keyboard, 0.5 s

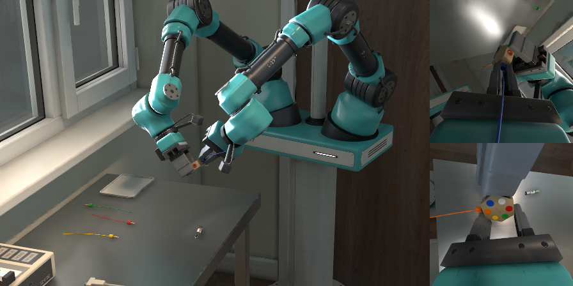R -87 714 1788, 53 77 -36, -18 -31 -93, 45. L -37 673 1783, -62 65 43, -74 -67 -6, 8. Camera 1611, -1 34 94, 100 2 0

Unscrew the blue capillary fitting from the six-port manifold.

R> x10 L> a9 r6 s6 i34 q35 l23 x8
